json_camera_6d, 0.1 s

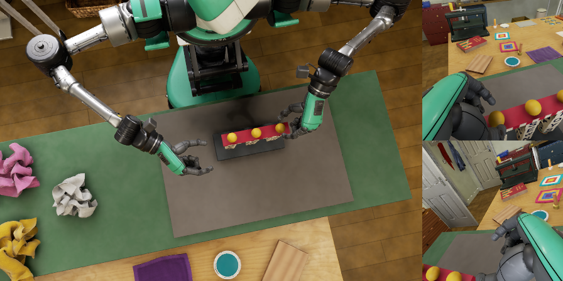R -15 44 828, 87 -13 48, 23 96 -15, 38, tips 15 10 125, 15 83 126, 7 43 74, -10 40 66, -21 39 60. L 209 -41 850, -53 25 81, -20 -97 16, 21, tips 15 -22 124, 15 -72 125, 6 -43 74, -10 -40 66, -21 -39 59. Base. Camera 1865, 0 -14 -99
{"right": {"position": [-0.015, 0.044, 0.828], "rotation": [0.440, -0.236, -0.866, 0.226, 0.963, -0.147], "gripper": 0.038, "thumb": [0.015, 0.010, 0.125], "index": [0.015, 0.083, 0.126], "middle": [0.007, 0.043, 0.074], "ring": [-0.010, 0.040, 0.066], "little": [-0.021, 0.039, 0.060]}, "left": {"position": [0.209, -0.041, 0.850], "rotation": [-0.823, 0.076, -0.563, -0.202, -0.965, 0.165], "gripper": 0.021, "thumb": [0.015, -0.022, 0.124], "index": [0.015, -0.072, 0.125], "middle": [0.006, -0.043, 0.074], "ring": [-0.010, -0.040, 0.066], "little": [-0.021, -0.039, 0.059]}, "base": [0.000, 0.000, 0.000]}

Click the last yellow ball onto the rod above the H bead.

{"right": {"position": [-0.015, 0.045, 0.829], "rotation": [0.441, -0.235, -0.866, 0.226, 0.963, -0.146], "gripper": 0.038, "thumb": [0.015, 0.010, 0.125], "index": [0.015, 0.083, 0.126], "middle": [0.007, 0.044, 0.074], "ring": [-0.010, 0.040, 0.066], "little": [-0.021, 0.039, 0.060]}, "left": {"position": [0.209, -0.040, 0.854], "rotation": [-0.823, 0.076, -0.563, -0.202, -0.966, 0.164], "gripper": 0.021, "thumb": [0.015, -0.022, 0.124], "index": [0.015, -0.072, 0.125], "middle": [0.006, -0.043, 0.074], "ring": [-0.010, -0.040, 0.066], "little": [-0.021, -0.039, 0.059]}, "base": [0.000, 0.000, 0.000]}
